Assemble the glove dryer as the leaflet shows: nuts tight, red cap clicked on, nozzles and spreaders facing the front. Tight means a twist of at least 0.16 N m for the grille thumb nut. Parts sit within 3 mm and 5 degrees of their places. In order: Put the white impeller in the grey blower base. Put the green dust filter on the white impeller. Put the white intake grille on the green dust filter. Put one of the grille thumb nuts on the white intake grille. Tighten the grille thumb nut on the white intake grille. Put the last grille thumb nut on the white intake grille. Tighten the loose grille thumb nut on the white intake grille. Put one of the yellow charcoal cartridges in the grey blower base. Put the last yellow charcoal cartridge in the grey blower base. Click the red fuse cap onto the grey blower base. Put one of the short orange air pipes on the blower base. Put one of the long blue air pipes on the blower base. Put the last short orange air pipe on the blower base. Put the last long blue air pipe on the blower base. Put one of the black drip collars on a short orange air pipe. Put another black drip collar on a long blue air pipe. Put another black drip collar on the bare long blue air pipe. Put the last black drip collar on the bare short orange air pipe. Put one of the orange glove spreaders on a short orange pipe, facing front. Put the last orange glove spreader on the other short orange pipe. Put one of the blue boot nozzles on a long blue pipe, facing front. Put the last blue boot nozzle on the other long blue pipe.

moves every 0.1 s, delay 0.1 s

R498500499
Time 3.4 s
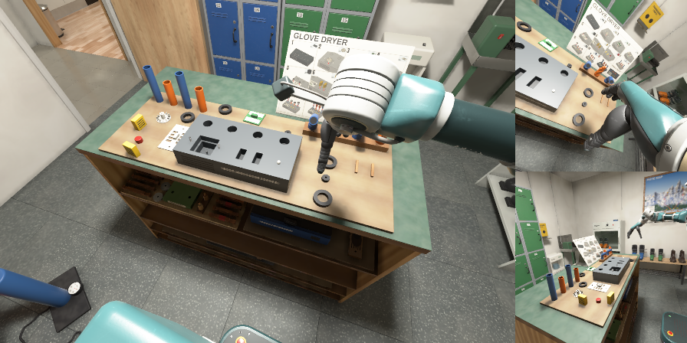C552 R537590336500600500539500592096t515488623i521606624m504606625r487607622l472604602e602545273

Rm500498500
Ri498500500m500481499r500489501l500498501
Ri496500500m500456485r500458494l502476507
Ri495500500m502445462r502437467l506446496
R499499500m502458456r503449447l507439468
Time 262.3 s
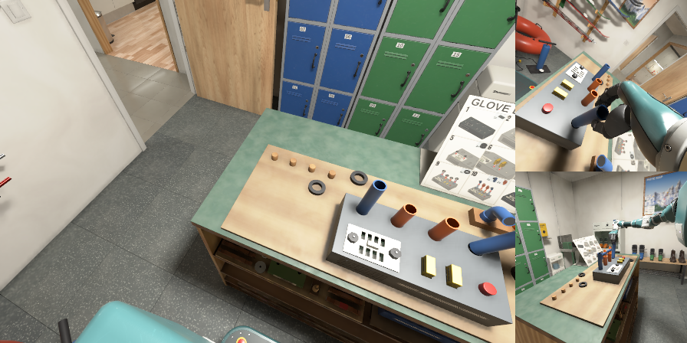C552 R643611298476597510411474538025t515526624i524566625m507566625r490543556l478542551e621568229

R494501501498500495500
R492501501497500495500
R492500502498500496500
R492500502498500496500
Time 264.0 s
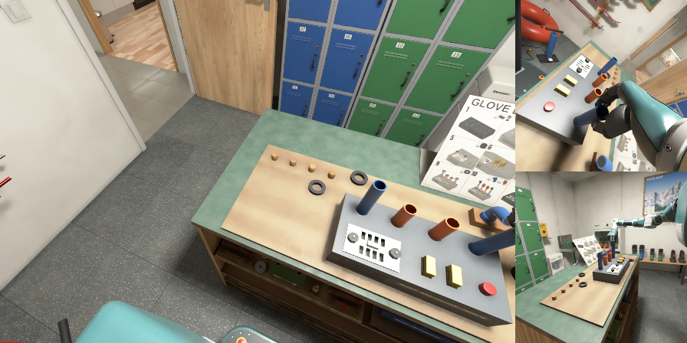C552 R638613300492600504408491539025t515526624i524566625m507566625r490543556l478542551e622568224

R489512503498500494500
R494508501
hold
hold
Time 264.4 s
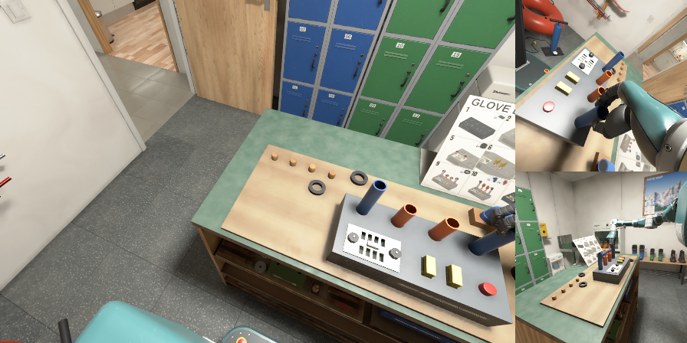C552 R635618302500600500408500539025t515526624i524566625m507566625r490543556l478542551e622568223

hold
Rt501510498i499494499m500495499
R498498499t500503500i500498500m500498500
Rt500499500i500501500m500501500
R498497499t500499500
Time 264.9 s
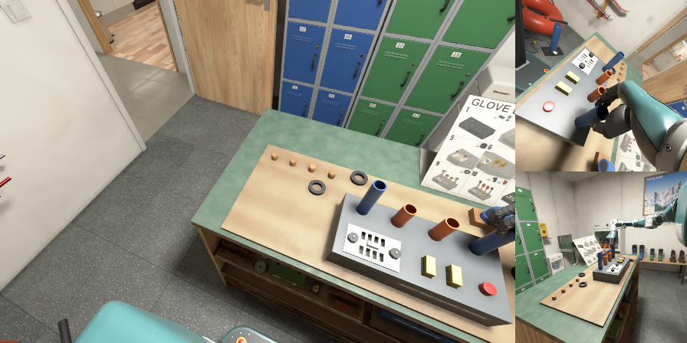C552 R635617301500600500408499539026t515524624i524566626m507566626r490543556l478542551e622568223

R498497500t500499499i500502499m500502499
R498495500t500498500i500503500m500502500
R498487500t500495500i500507500m500507500r500499501l500499501
R498476499t500494500i500508500m500508500r500500503l500500503
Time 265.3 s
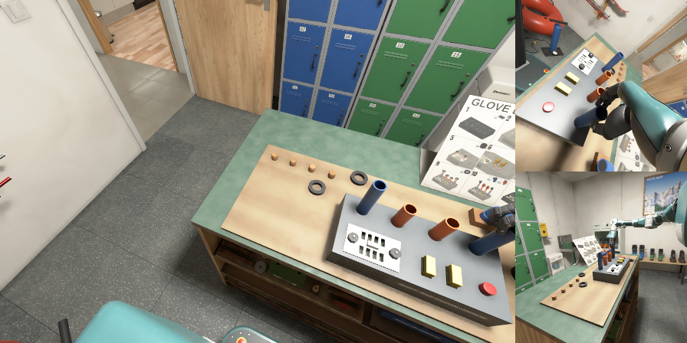C552 R635616302499600500408499539031t515523624i524569625m507569625r490543556l478542551e622568223

R497467500500501499500t500496500r500500504l500499504
R494466504499503499500t500499500i500501500m500501500r500499503l501498506
R487476514499507500500t500495500i500505500m500505500r501497504e501491508
R479490526500512500500t500490500i499510500m500510500r500498504l501500502
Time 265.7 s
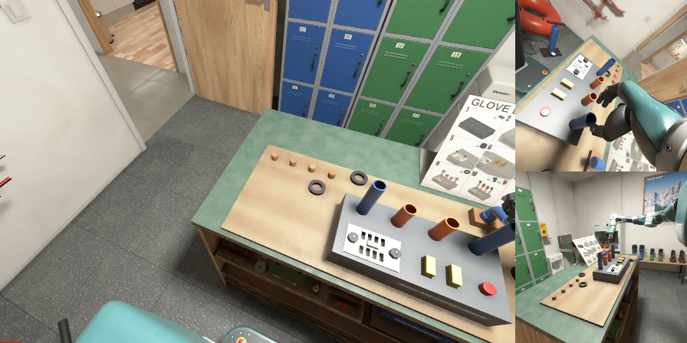C552 R634605302500600500409500540042t515518624i524576625m507576625r490542560l478541555e622565223

R472508535500516500500t500488500i499512500m500512500r500499505l500500502
R469522540500518500500t500492500r500500502
R467529542500519500500r500500502
R467530543501519500500l501499501
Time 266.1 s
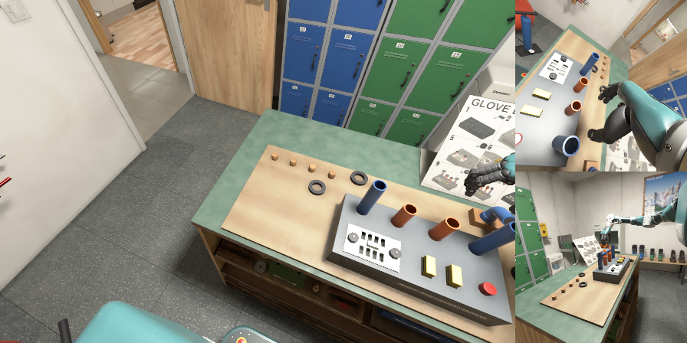C552 R623608317500600499420501561066t515506624i523587625m507587625r490540565l478540559e622566227

R467530542501519500500
R467530542501520500500e493513521
R467530542501520500500e492511524
R467530543501520500500
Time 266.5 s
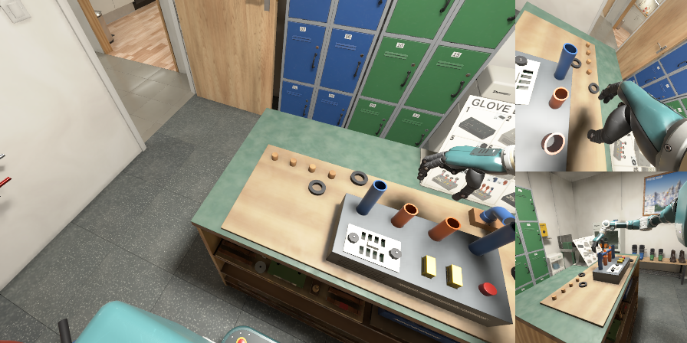C552 R610620335500600499440500580067t515506624i523588625m507588625r490540566l479539560e619571234

R467531543501519499500
R467531543501519499500
R467531542500520499500
R468531541500520500500
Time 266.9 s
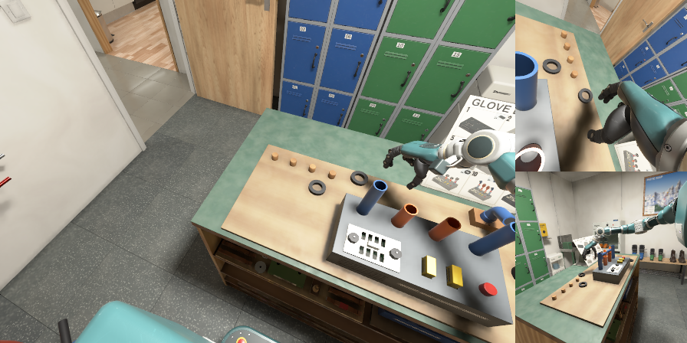C552 R597633352500600500463500593067t515506624i523588625m507588625r490540566l479539560e614576246

R470531538501518500500
R474532533501515499500
R483528521501510499500
R492522509
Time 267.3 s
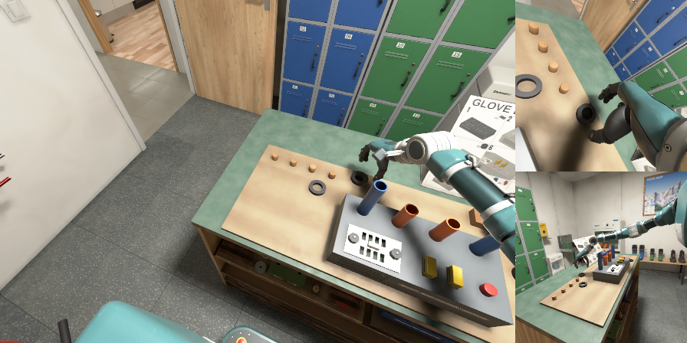C552 R586645367500600500485500599067t515506624i523588625m507588625r490540566l479539560e605582260

R499514500
R500507499500501499500
hold
R497501500
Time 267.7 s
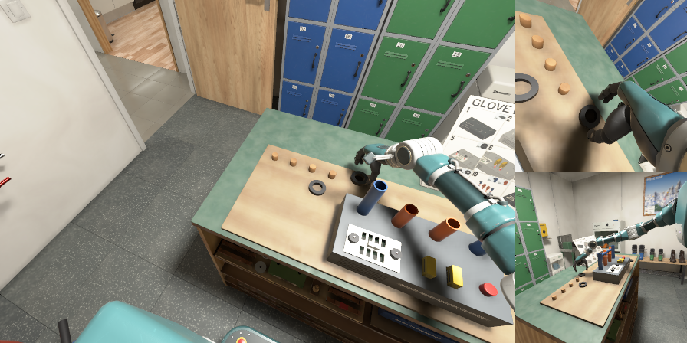C552 R586650368500600500488500599067t515506624i523588625m507588625r490540566l479539560e602585263

Re500497502
hold
hold
hold
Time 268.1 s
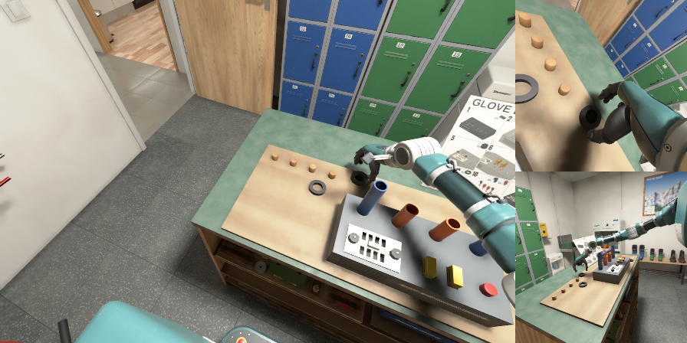C552 R585650368500600500488500599067t515506624i523588625m507588625r490540566l479539560e602584263

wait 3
R500500499
hold
R499499499
hold
hold
R499508500
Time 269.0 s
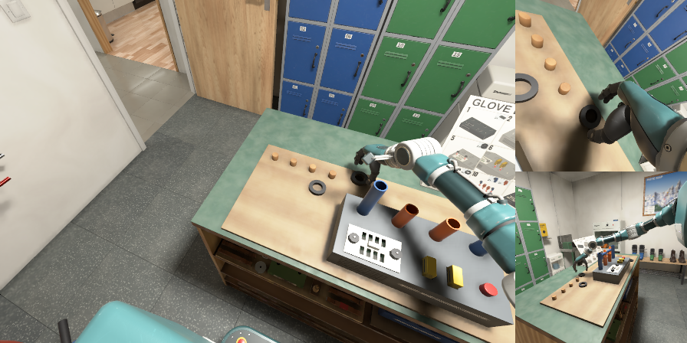C552 R586650368500600500488500599067t515506624i523588625m507588625r490540566l479539560e602584263

R499517500
R498520499
R499515499t500504500i500497500m500497500
R499510499t500506500i500495500m500495500
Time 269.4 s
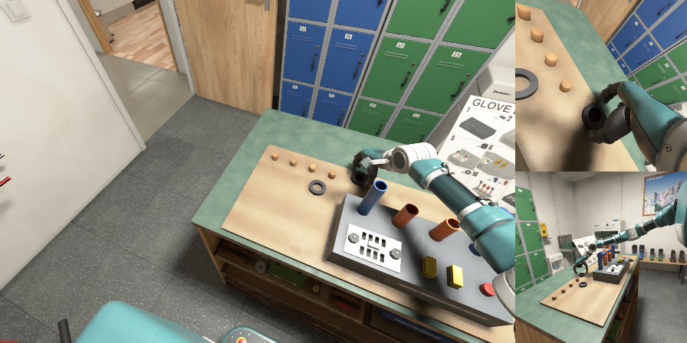C552 R586656368500600500488500599067t515506624i523588625m507588625r490540566l479539560e600587264

R499505500
R498501500t500505500i500495500m500495500
R498500499t500504500i500495500m500495500
Rt500504500i501495500m500495500
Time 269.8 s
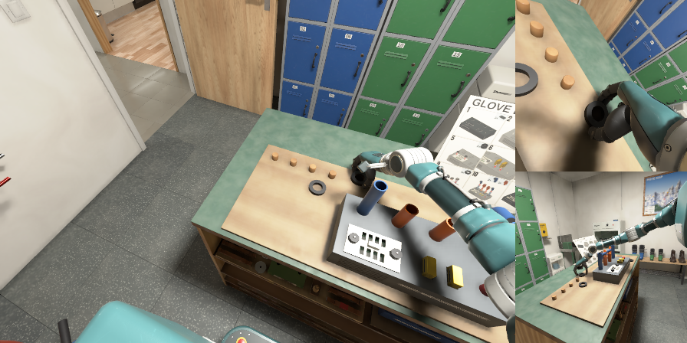C552 R586659368500600500488500599056t515512624i523583625m507583625r490540566l479539560e599588264

Rt500504500i501495500m500495500
Rt500499500i500499500m500495500
Rt500503500i500499500m500499500
Rt501509499i499497500m500497499r500501498l500500498
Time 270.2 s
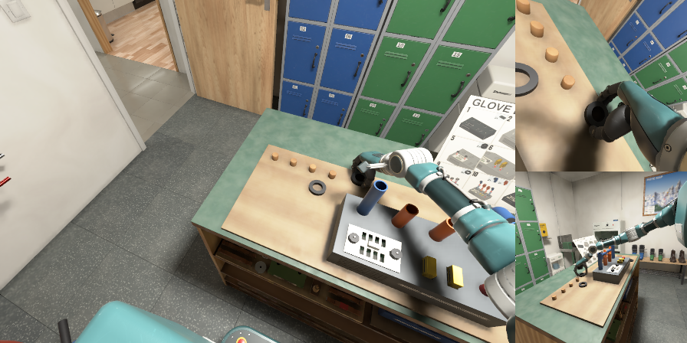C552 R586659368500600500488500599049t515513624i524578625m507578626r490540566l479539560e599588264

R499493499t501515498i499494499m499495498r500500497
R499482499t501515498i499493499m499494498l501500497
R498467499t501515498i500491499m500492498r500500497l501501497
R498455497501501500500r500500497
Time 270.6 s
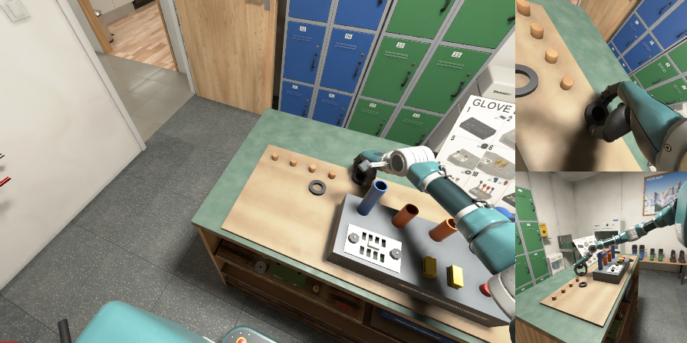C552 R586656368500600500488500599047t515515624i523578625m506577625r490540564l479539558e600587263

R499449491501503500500t500515498r500500497l500500498e518478489
R501448483501507500500r500500497l500500498e521477483
R502452472502512500500e523481475
R503457462503517499500t501515498i499493499r500501497l500501498e524485465
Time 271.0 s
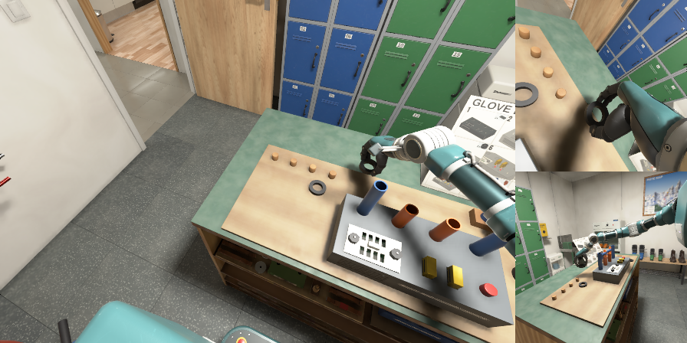C552 R586637365500600501493499600047t515515624i524577625m507577625r490540560l479539555e607579259

R504464452503521499500
R505472446504524499500
R506478443504525498500t502515498r500501499l500501498
R506480442504526498500
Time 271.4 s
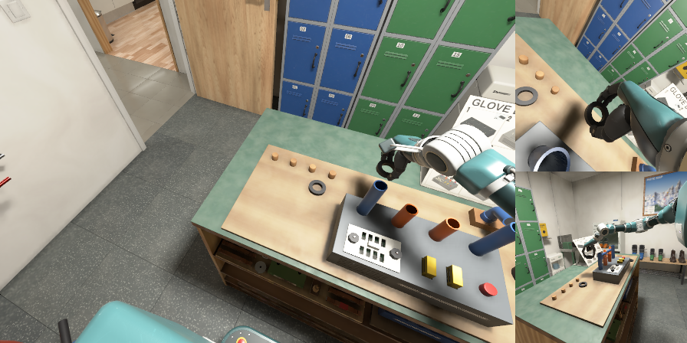C552 R589622347503600507520493598047t514515624i524577625m507577625r490541557l479540553e616574243

R506484443504526498500
R505490445504525499500m499493499r499501499
R504500457503519499500
R502510477501511499500e502499487
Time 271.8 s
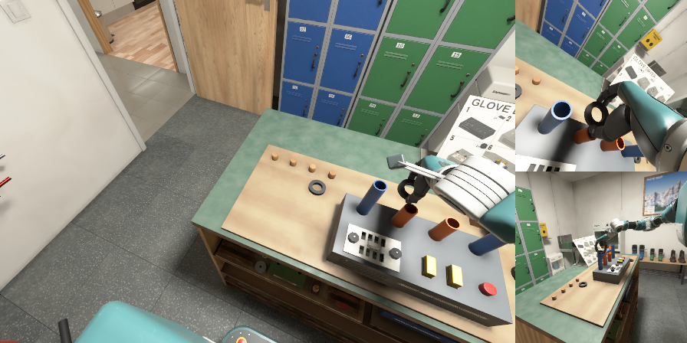C552 R592615325508599512553486584047t515515624i524577625m507577625r490542557l478541551e621573227

R500515492
R499511499
hold
hold
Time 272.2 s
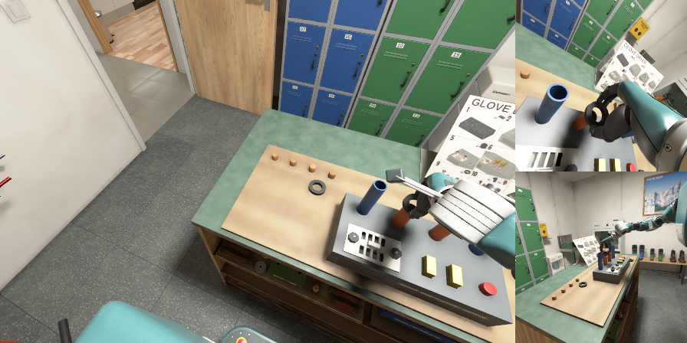C552 R593619319510599512561484578047t515515624i524577625m506577625r490542556l478541551e621573224

R498500498
hold
hold
R499500500
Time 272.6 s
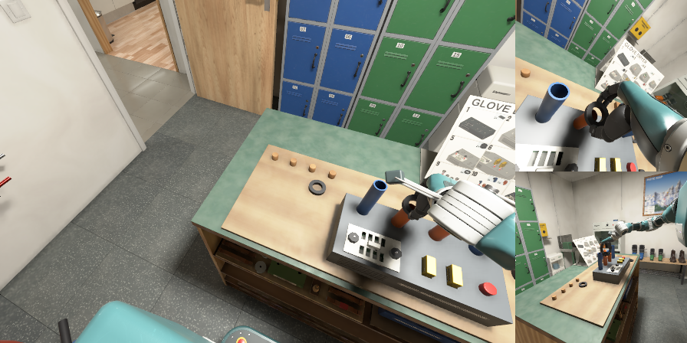C552 R593619319510599512561484578047t515515624i524577625m506577625r490542556l478541551e621573224

hold
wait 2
R498501500
R499503500501500501500
R499505501
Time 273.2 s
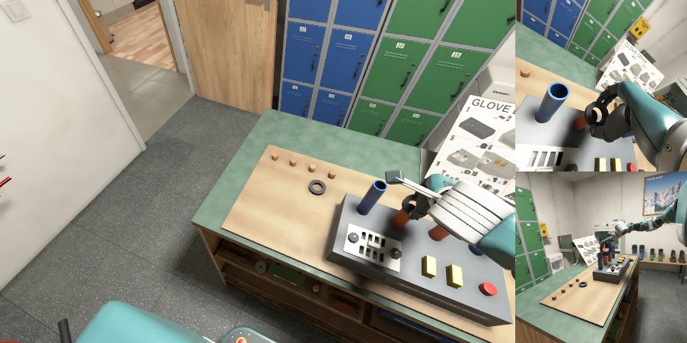C552 R593620319510599512561484578047t515515624i524577625m506577625r490542556l478541551e621573224

R500505501501500501500
R499504501
R499504500
R499503500
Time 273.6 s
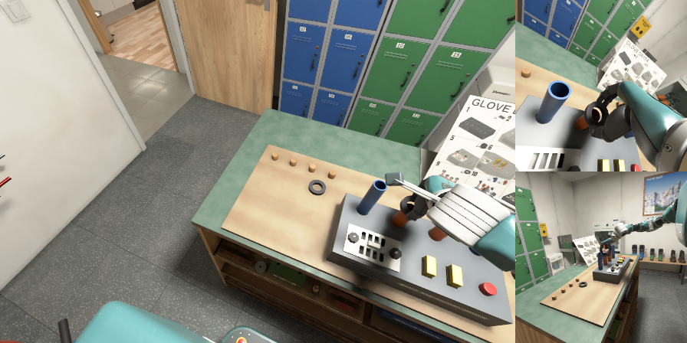C552 R593622320508599513561485578047t515515624i524577625m506577625r490542556l478541551e621574223

R499502501
R500502501499500501500
R500503501497500503500
R500503501497500503500
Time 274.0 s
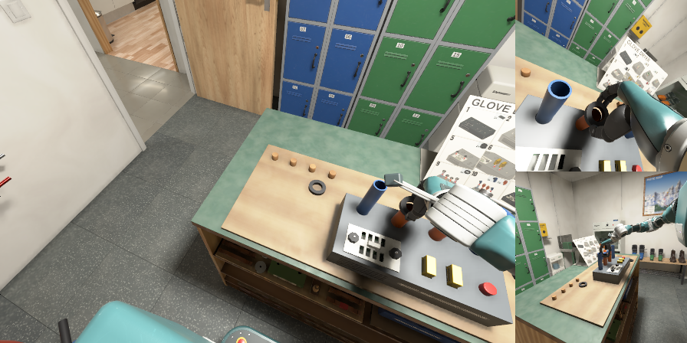C552 R594623320508599513561485578047t515515624i524577625m506577625r490542556l478541551e621574224

Rt500515498r500501499
hold
hold
R499502500497500502500
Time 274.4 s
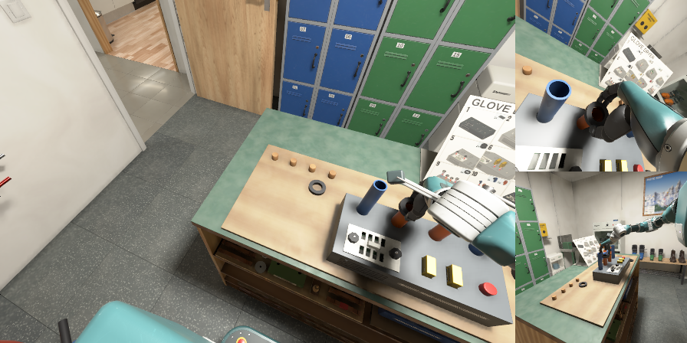C552 R594624320505599510561489578047t515515624i524577625m506577625r490543556l478541551e621574224

R499506500494501504500
R499509501494500505500
R500510501495500504500
R500514499497500503500
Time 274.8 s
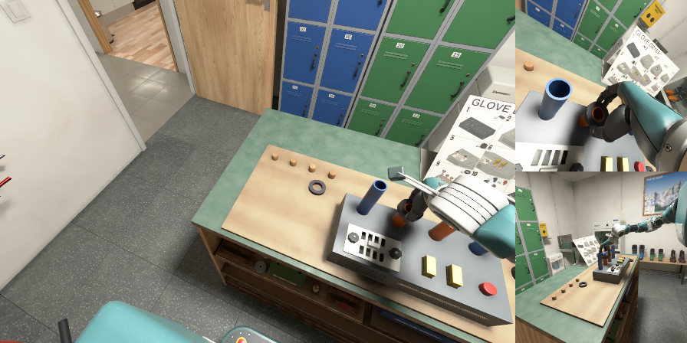C552 R594626320501600505562495578047t514515624i524577625m506577625r490543556l478541551e620575226

R499518499
R498522499
R498523499
R499522499
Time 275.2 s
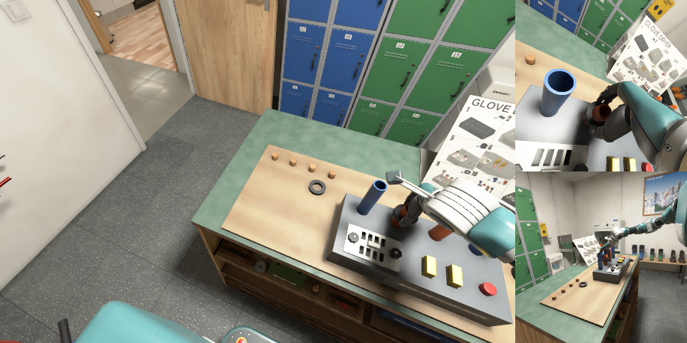C552 R594634320498600501562501579047t514515624i524577625m506577625r490543556l478541551e620577226

R499518499
R499510499
R499503499
hold
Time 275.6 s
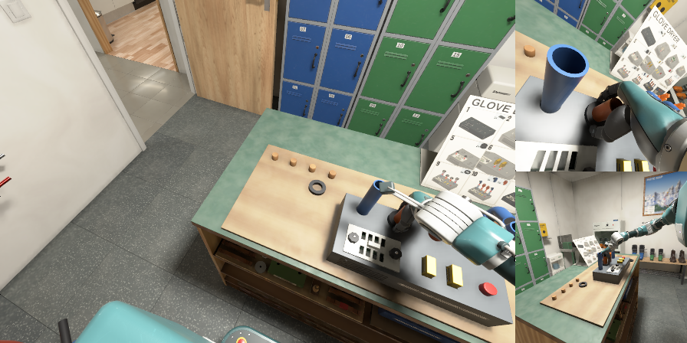C552 R594641320498600501562501579047t514515624i524577625m506577625r490543556l478541551e619580226

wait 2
Rt501512499i499494499m500495499
R499499499t500504500i500498500m500498500
R499498500t500499500i500501500m500501500
Rt500499500i500502500m500502500
R498498500t500499500i500502500m500502500
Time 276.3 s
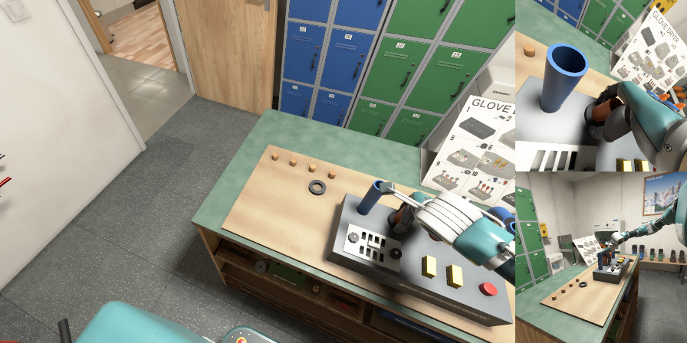C552 R594641320498600501562500579048t514514624i524577625m506577626r490543556l478541551e619580226

R498496499t500498500i500503500m500502500
R498490499t500495500i500506500m500506500r500499501l500499501
R499484500t500493500i500508500m500509500r500499502l501498503
R499477500m500507500r500498506l500499504e504487500
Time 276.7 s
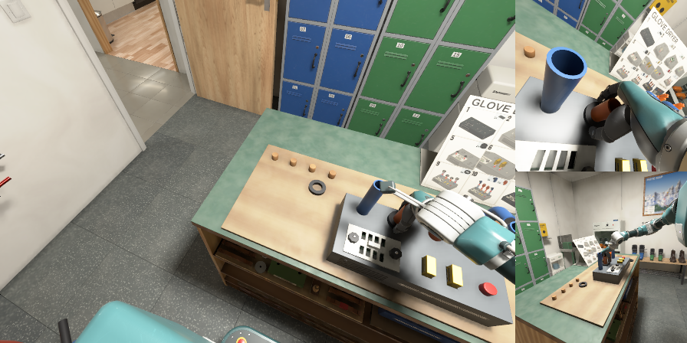C552 R594640320498600501562500579055t514511624i524581625m506581626r490543556l478541551e619579226

R498474499t501497500r500499504e504487500
R498476499l501499506
R498483499r500498503l501499504
R499491500r500498503l501499504
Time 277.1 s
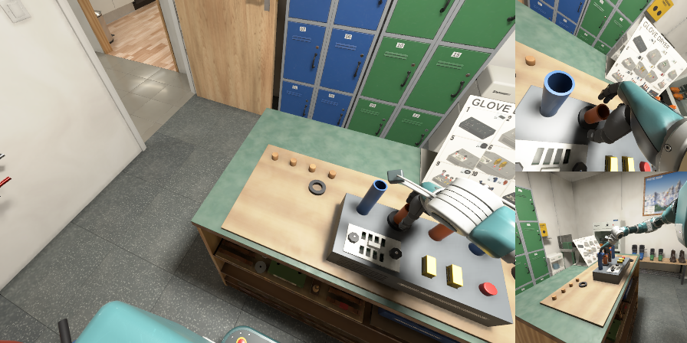C552 R594630320498600501562500579066t515506624i524587625m506588626r490541561l478540556e620575226

Rr500499503
hold
R498499499r500501502
hold
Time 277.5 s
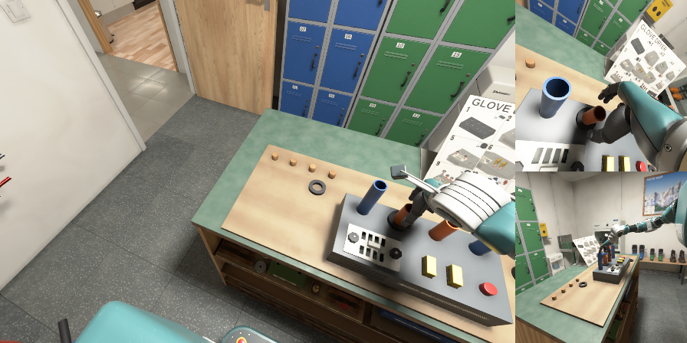C552 R594628320498600501562500579067t515506624i524587625m506588626r490539564l479539560e620575226

Ri500501500m500499500
Rt500496501i498506501m499488496
Rt500489500i495512500m498466480
Rt500485499i494515499m499461462
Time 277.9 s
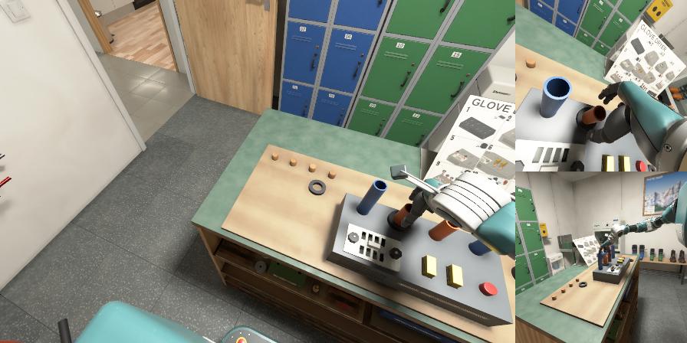C552 R594628320498600501562500579067t515503625i523592626m506580623r490540566l479539560e620574226

Rt500487498i494511498m501471459
Ri496506498
hold
Rm500499494
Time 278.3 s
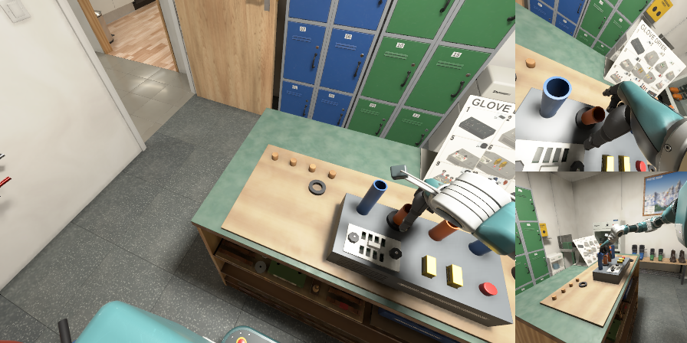C552 R594628320498600501562500579070t515489623i516604624m506544580r490540566l479539560e620574226

Rm500500495
R499495500t500508501i500496500
R499484500t500514501i500490500
R498471500t500515501i500490500
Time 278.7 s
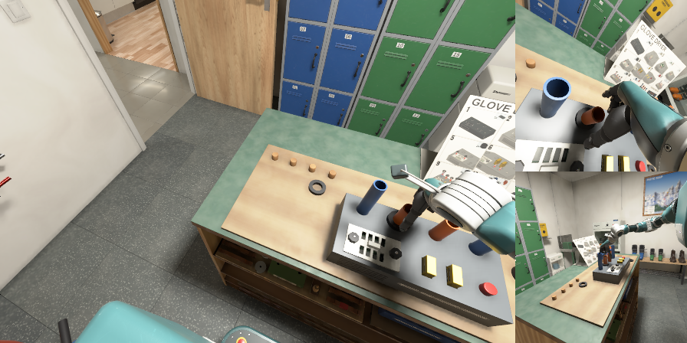C552 R594627320498600501562500579063t515493624i515598626m506543574r490540566l479539560e620574226

R496458501501501500500t500510500i500493499
R490452506502504501500
R480454514505509503500t500503500i500499500
R470465523508514505500t500507500i500493500m500500499r500500499l500501499e493497537
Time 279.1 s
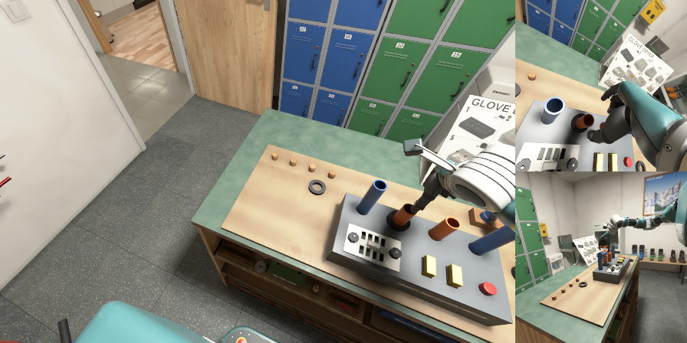C552 R593612321497600503564500577046t515505624i515590625m506543574r490540566l479539560e621570228

R461479530511518506500t500501500i500499500m501500500r500500501l500501500
R455490534513521507500t500499500i500499500
R452499535514522507500r500500501l500500501
R452504536515523507500m499500500
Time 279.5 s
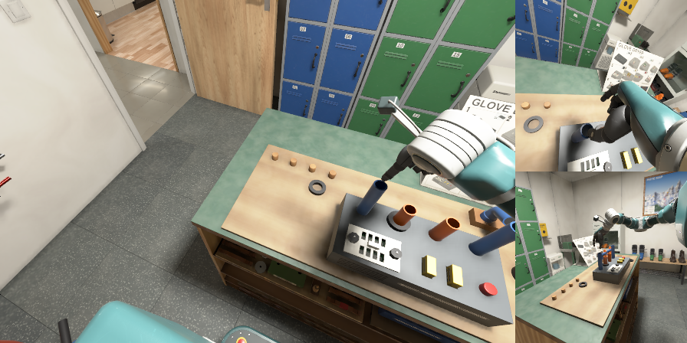C552 R576602335491597521583496556043t515507624i515587626m507543574r490540566l479540559e616572246

R453510535515523507500m499500500e463522549
R455518533514521507500t500499500e461523542
R460528530512519506500e461525533
R467538524510516505500e463528523
